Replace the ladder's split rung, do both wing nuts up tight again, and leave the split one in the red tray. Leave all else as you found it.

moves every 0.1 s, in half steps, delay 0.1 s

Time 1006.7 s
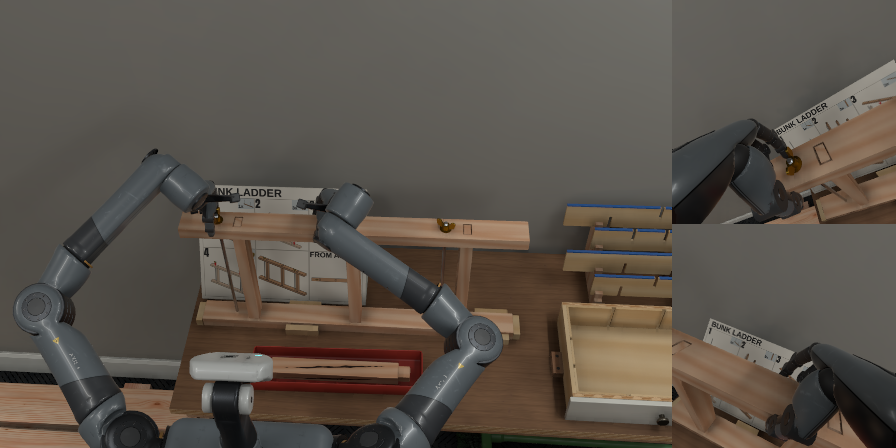C547 R474836561465594502509501600032t516514623i527581625m506545564r486542557e548830477 L415830564500600499512499401031t517487623i526422625m506456575r487460567e351802483

L527498470
L513498462
L494498463i500503500
L479498467i500505500
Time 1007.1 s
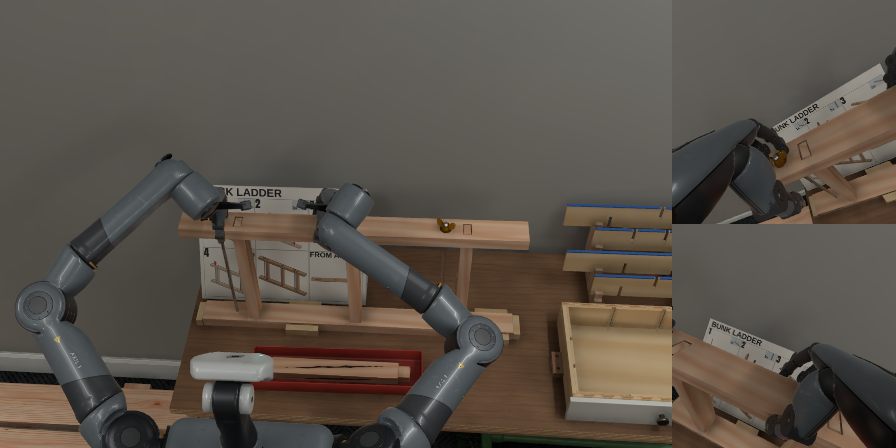C547 R474836561464593502509501600032t516514623i527581625m506545564r486542557e548830477 L420830558500600499512499401034t517487623i527415625m506456575r487460567e352801483

L467500480i499507500e471496475
L460500497i499507500
L460500514i499506500
L467502527
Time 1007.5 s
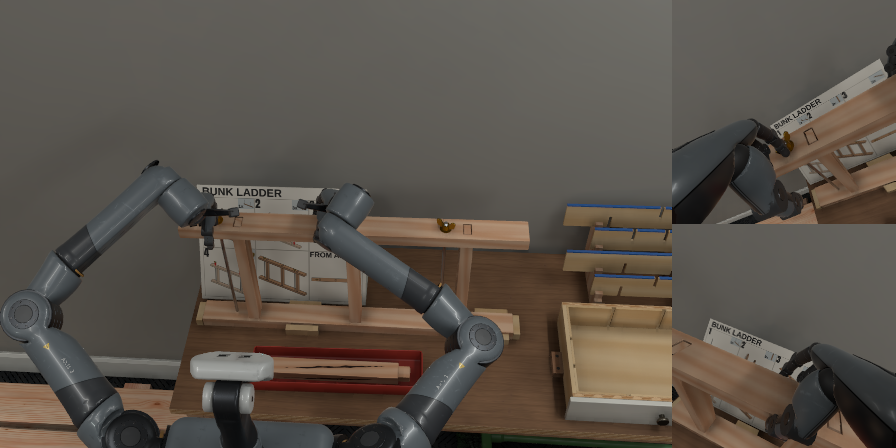C547 R474836561464593502509501600032t517514623i527581625m506545564r486542557e548830477 L414830554500600500511500401031t517487623i526421625m506456575r487460567e347801478

L482504538
L499504543i500498500
L520504536i500496500
Rt505533492 L531504524i501495500
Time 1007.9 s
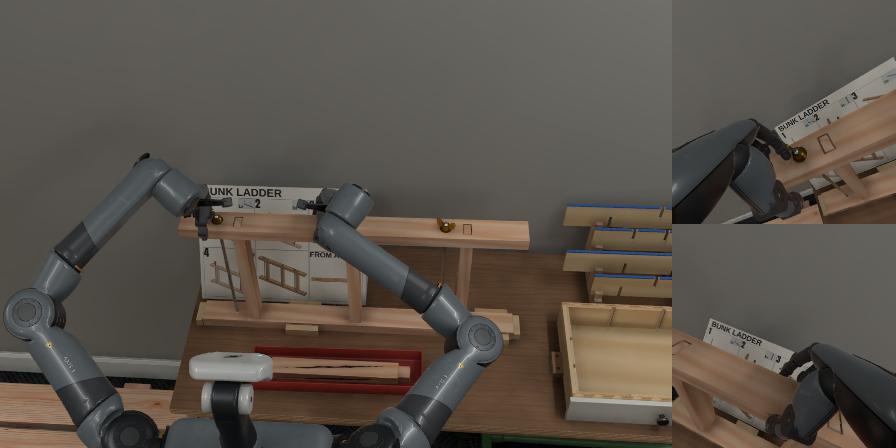C547 R474836561465594502509501600032t516514623i527581625m506545564r486542557e548830477 L411830562500600499512499401029t517487623i526426625m506456575r487460567e348802480

L537502505i501495500
L535500489i500495500
L522500488
L509500493
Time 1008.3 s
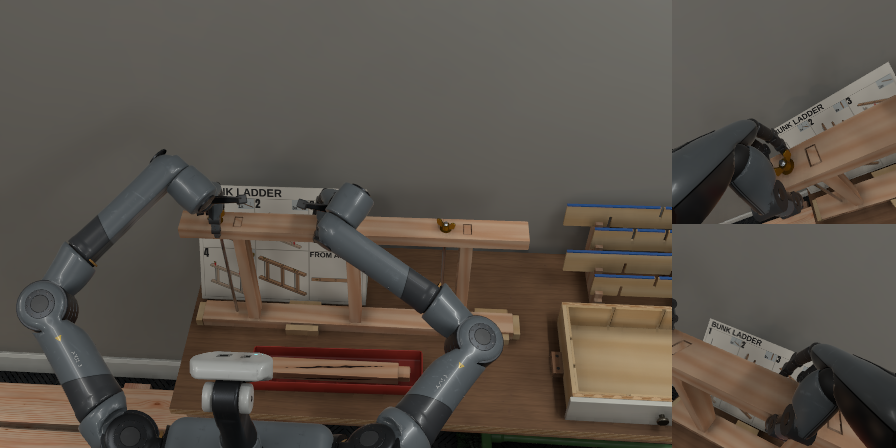C547 R474836561465593502509501600032t517514623i527581625m506545564r486542557e548830477 L418831562500600499513499401033t517487623i527418625m506456575r487460567e353802484

hold
Li500502500
Li500503500
L504498495i500504500
